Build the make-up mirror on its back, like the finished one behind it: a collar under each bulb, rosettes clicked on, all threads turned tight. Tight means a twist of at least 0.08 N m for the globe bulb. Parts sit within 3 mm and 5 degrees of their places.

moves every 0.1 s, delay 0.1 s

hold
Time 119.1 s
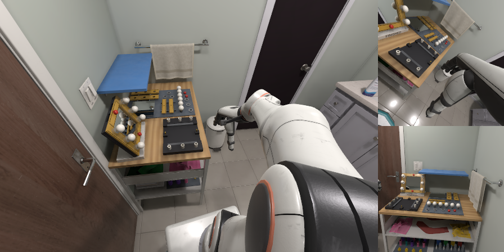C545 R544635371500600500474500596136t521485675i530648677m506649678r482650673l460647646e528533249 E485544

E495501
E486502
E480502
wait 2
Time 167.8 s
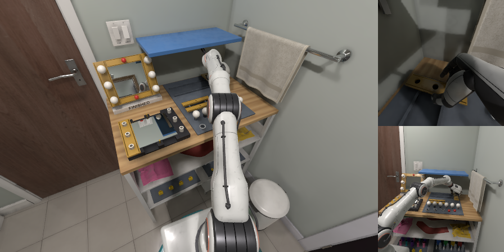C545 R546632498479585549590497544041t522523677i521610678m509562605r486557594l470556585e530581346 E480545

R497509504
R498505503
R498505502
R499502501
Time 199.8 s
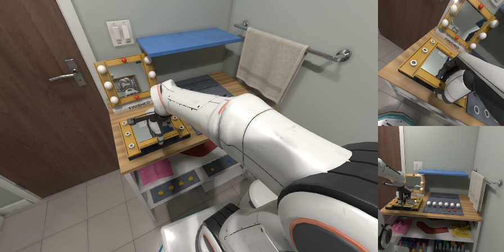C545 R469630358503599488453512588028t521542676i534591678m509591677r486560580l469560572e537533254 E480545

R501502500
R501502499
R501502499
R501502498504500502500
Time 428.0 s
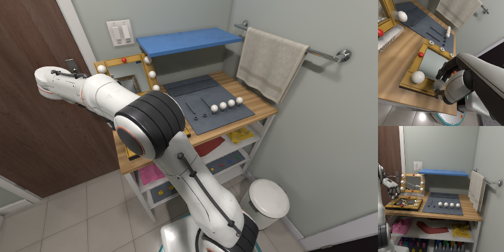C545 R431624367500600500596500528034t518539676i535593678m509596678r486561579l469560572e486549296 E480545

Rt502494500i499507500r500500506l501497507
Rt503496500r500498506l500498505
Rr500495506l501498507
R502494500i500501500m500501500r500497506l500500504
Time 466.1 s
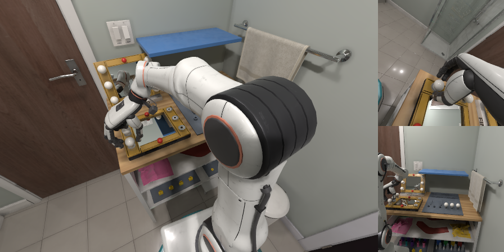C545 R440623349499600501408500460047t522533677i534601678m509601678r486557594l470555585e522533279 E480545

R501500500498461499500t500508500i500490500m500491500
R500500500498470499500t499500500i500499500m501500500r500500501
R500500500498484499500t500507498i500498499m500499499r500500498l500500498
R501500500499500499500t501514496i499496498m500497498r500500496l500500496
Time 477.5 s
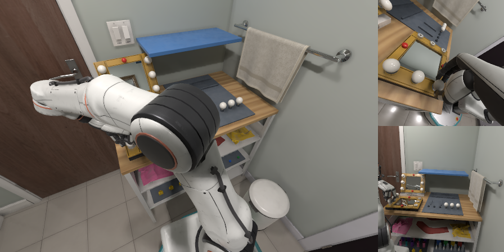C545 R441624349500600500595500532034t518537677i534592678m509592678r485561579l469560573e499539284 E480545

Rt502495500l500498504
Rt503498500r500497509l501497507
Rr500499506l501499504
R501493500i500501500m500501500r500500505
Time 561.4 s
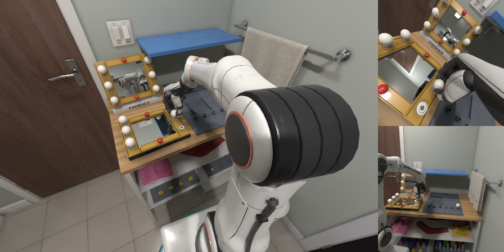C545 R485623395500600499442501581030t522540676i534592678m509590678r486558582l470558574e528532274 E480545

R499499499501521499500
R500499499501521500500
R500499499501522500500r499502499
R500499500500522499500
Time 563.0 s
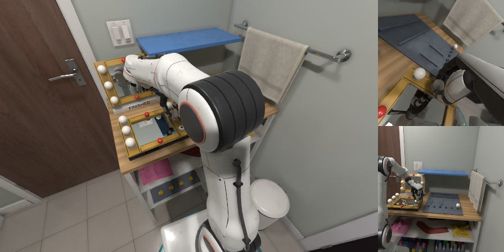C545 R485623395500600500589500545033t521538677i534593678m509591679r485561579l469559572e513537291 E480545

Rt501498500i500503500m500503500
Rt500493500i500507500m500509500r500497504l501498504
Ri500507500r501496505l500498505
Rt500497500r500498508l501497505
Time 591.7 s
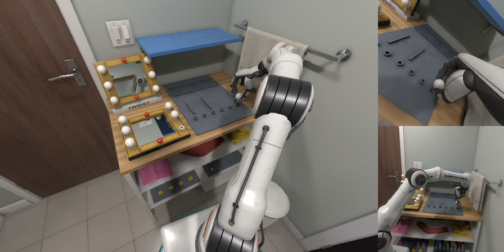C545 R574623432501600501443500582029t522542676i534592678m509593678r486558583l469558575e552550314 E480545

R472489484500485499500
R466490480499483499500m499492497r500502499l500500499
R463491478498482500500
R462492477498481501500
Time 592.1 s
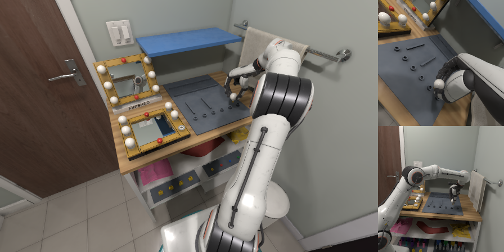C545 R564620426502600501428501569029t522542676i534592678m509593678r486559580l469559573e549547312 E480545

R462493477498481501500t501513497r500502499
R461494476498481501500
R461495476498482501500
R462495476498482500500
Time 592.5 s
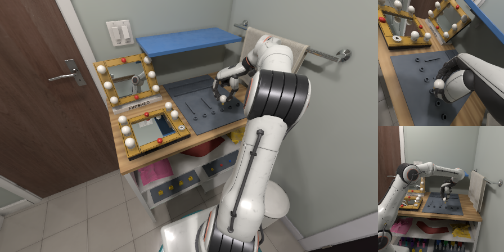C545 R545617415502600501410502543029t522542676i534592678m509593678r486561579l469559572e543543307 E480545

R461494475499481501500
R462495475499481501500
R462495475498482501500
R462495475498482501500
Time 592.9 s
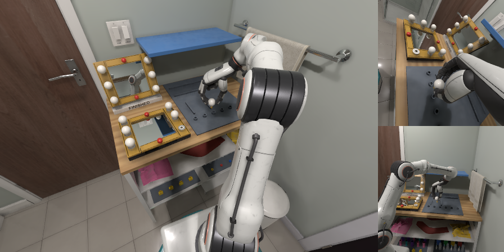C545 R530615406502600501402502519029t522542676i534592678m509593678r486561579l469559572e539541304 E480545

R462495474498482501500
R463495474498482501500
R463496474498481501500
R464497475499481502500
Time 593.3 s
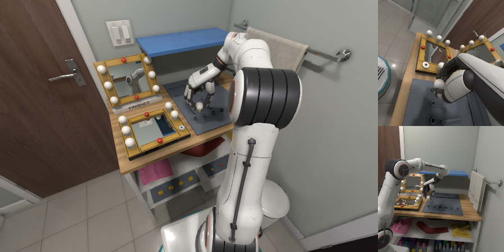C545 R514613395502600501400502492029t522542676i534592678m509593678r486561579l469559572e534539301 E480545

R466498476499482502500
R468498476499482501500
R472501479499483501500
R477504483498485501500
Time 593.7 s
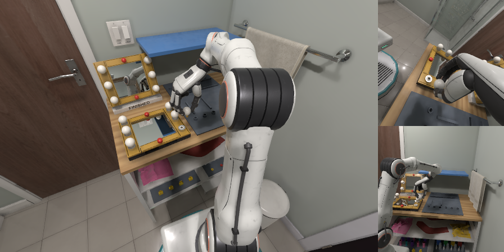C545 R497612384501600501408501461029t522542676i534592678m509593678r486561579l469559572e528538299 E480545

R485505488498489501500
R491505492499492501500
R495505495500494500500
R497504497499496500500
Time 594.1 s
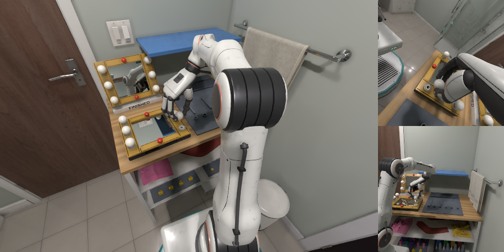C545 R491615380500600500415500447029t522542676i534592678m509593678r486561579l469559572e526538300 E480545

hold
R501500499
hold
hold
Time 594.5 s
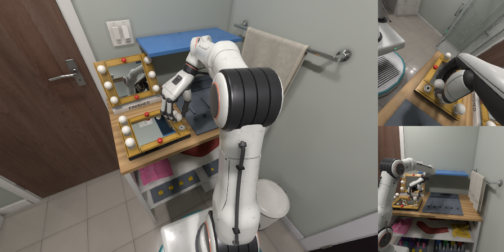C545 R491616379500600499417500445029t522542676i534592678m509593678r486561579l469559572e526539300 E480545

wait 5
R501499500
R502499500
Rt500513496i499494498m500492497
hold
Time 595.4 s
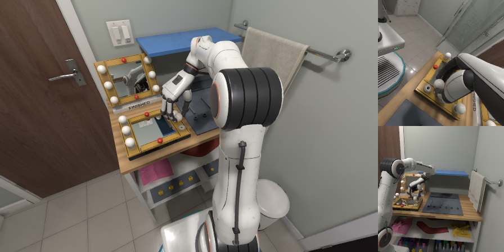C545 R491616379500600499417500445029t522542676i534592678m509593678r486561579l469559572e526539301 E480545

hold
R504501497
R508503495498500501500
R509504495497500502500
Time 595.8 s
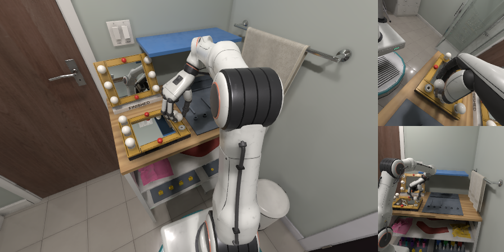C545 R492616379500600499417500445029t522542676i534592677m509592678r486561579l469559572e526539300 E480545

R508505497497500502500
R505506498497500501500
R503507498497500501500
R502505499
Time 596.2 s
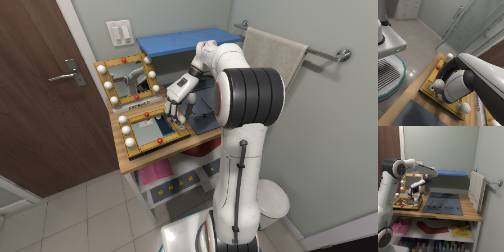C545 R495619377497600494417494445029t522542676i534592677m509592678r486561579l469559572e528540303 E480545

R501503499
R500502499
R500502499
R500502499
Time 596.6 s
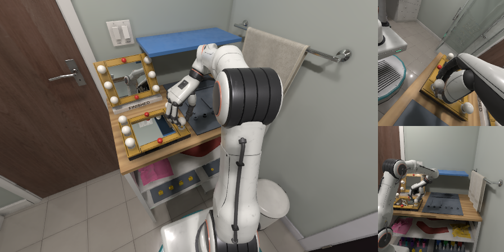C545 R495621377497600494417494445029t522542676i534592677m509592678r486561579l469559572e528540303 E480545

R500503499
R501504499
R501504499
hold
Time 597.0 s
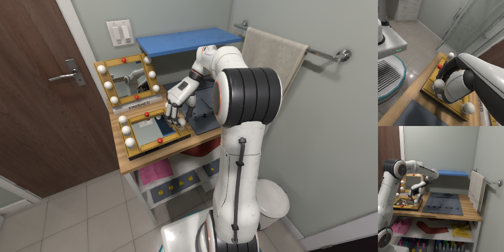C545 R495622377497600493417494445029t522542676i534592677m509592678r486561579l469559572e528540303 E480545

R501500500
hold
hold
R501501500500508499500
R502501500500515499500
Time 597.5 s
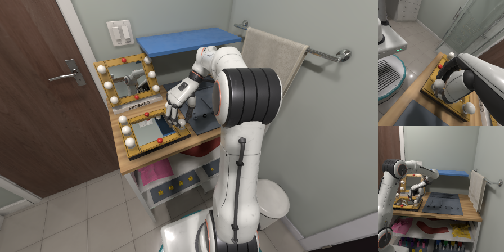C545 R495623377497600493414494449029t522542676i534592677m509593677r486561579l469559572e528539302 E480545

R502500500501518500500t499512497
R502501500501519500500
R502501500501519500500
R502500500501518500500
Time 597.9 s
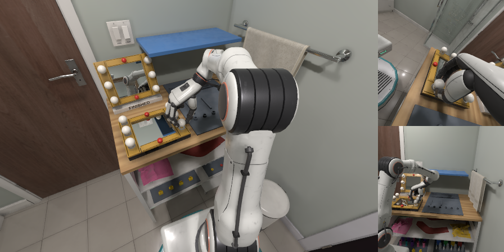C545 R495623377495600494404494471029t522542676i534592677m509593677r486561579l469559572e529537297 E480545

R502500500501518500500
R502501500501519500500
R502501500501519500500
R502501500501518500500
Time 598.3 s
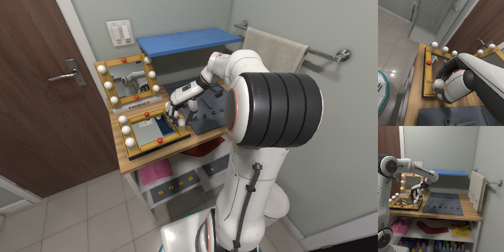C545 R495623377494600496400494502029t522542676i534592677m509593677r486561579l469559572e530534285 E480545

R502501500501518500500
R502501500501518499500t500509498i499495499m500494498
R502501501501511499500t500503500i500498500m500498500
R502501501501504500500t500499500i500501500m500501500
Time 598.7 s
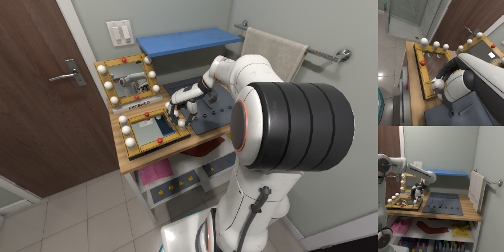C545 R495623377493600497403494524030t522542676i534593678m509593678r486561579l469559572e530532277 E480545

Rt500499500i500501500m500501500
Rt499498500i500502500m500502500
Rt500497500i500502500m500502500
Rt500494500i500505500m500506500r500499502l500499502
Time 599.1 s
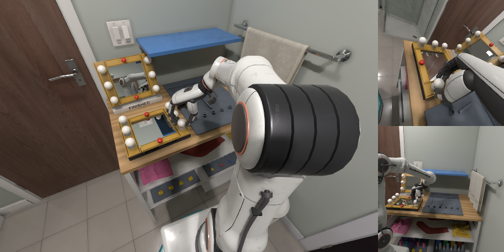C545 R495623377493600498403494525035t522539676i534596678m509596678r486561579l469559572e530532277 E480545

Rt500493500i499507500m500506500r500500505
R500499499r500499506l501498507
Rt500497500i500502500r500495507l501499504
Rt500498500r500497508l502497505
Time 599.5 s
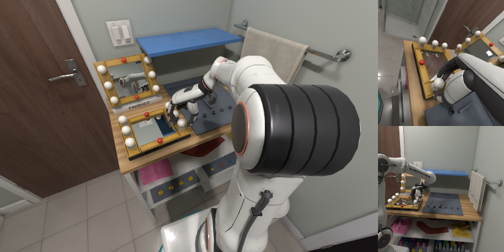C545 R495623377493600498403494525048t522533676i533602678m509601678r486559586l469557578e530532276 E480545

R499499499501500497500i500499500l501498504
R498498499501500495500r500500503l501498504
R497497499501500495500r500500503
R498498500501500497500l500500502
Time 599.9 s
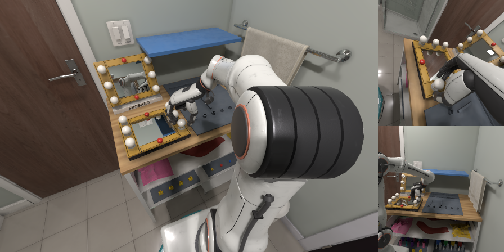C545 R495623377498600499403498525048t522532676i534602678m509602678r486557592l470554582e530532275 E480545

Rl500501502
hold
hold
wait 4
R500499499500490500500
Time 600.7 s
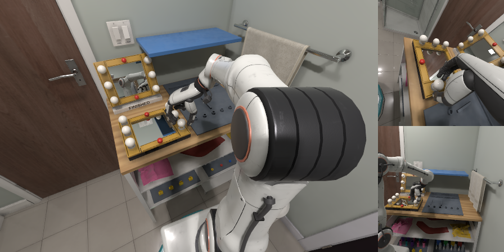C545 R494622377500600500403500525048t522532676i533601678m509602678r486557594l470555584e529532275 E480545

R500499499500478500500t500501500i500498500m500497500
R500500499500468500500t500502500i500499500m500498500r500500499
R500500499500463500500t500508499i500497500m500496499r500500496l501501497
R500500500499466500500t500503500i500496500m500496500r499500500l501500500
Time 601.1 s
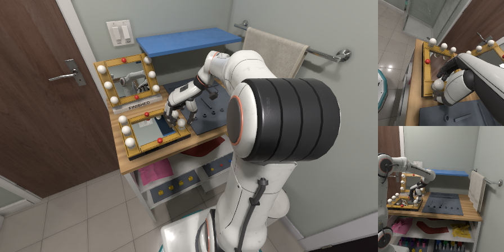C545 R494622377500600501401500488045t522533676i533600678m509599678r486557594l470555584e529534287 E480545

R499500499499474500500t500507500i500491500m500491500r500500501l500500501
R499500499499486500500t500508501i500489500m500491500
R500499499499498500500t500505499i500498499m500498499r500500499l500500499
R500500499499513500500t501512497i499498499m499497498r500500496l501501496
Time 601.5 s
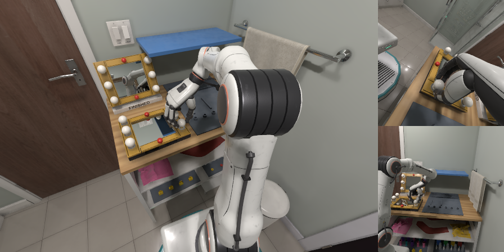C545 R494622377500600501409500458032t522539677i534591678m509592678r486557594l470555584e528536294 E480545

R500500499499526500500t501520494i499495498m499493496
R500499499500537500500t501518495r500500496l501501496
R499499499501544500500t501520495i499491498m500490497r500500496l501501497
R499499499501544500500r500500496l501501497
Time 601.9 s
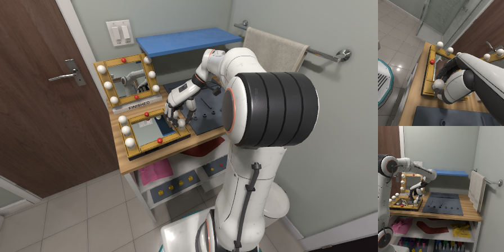C545 R494623377500600499400500500029t522541676i533591677m509592677r486557589l470557580e529533280 E480545

R500499499502541500500r500501496l500501497
R500499499502538500500r500501496l500501497
R500499500502533500500
R500499500502528499500t501520494r499501496l500501497
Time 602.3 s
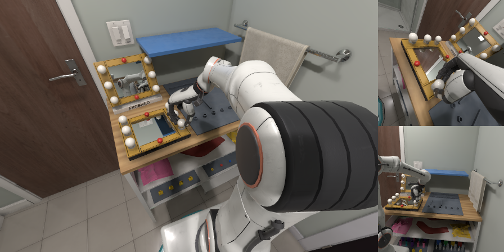C545 R494623377500600499418501557029t522541676i533591677m509591677r486558584l470558575e530532262 E480545

R500500500501525499500
R500500500501524499500
R500500500501524499500r500502498l500501499
R500500500501522499500
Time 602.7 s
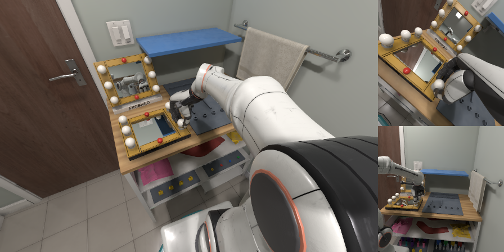C545 R494623377500600499445501584029t522541676i533591677m509591677r486559580l469559573e532533253 E480545

R500500500501521500500
R500500500501520500500
R500500500500520499500
R500500501500521499500
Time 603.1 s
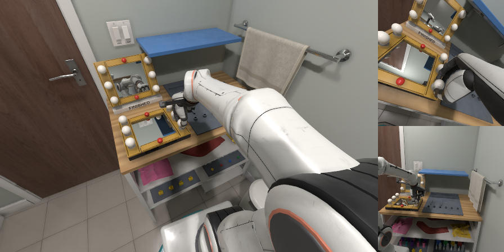C545 R494623377499600500475500597029t522541676i533591677m509591677r486560579l469560572e534533250 E480545

R500500501500522499500
R501500500500523499500
R501500501500523499500
R501500501500523499500
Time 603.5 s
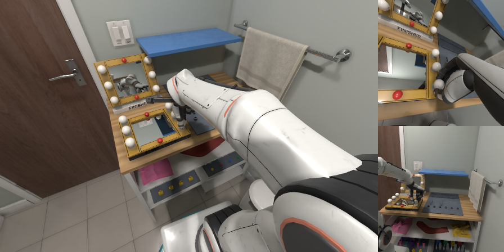C545 R494623377499600500508500600029t522541676i533591677m509591677r486560579l469560572e536533252 E480545

R501500501499529499500
R501500501499538499500
R502499501500545499500
R502499501500548499500
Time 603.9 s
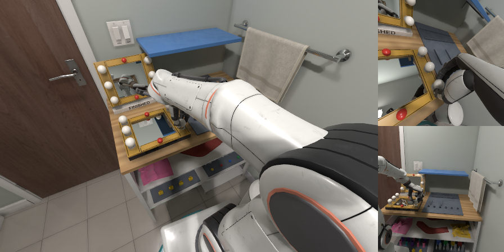C545 R494623377499600500555500584029t522541676i533590677m509591677r486560579l469560572e532532263 E480545

R502499501499550499500
R502499501498552499500
R502499500498552500500t500515496i499495498m500495498
R502499500498545500500t500505499i500499499m500498499
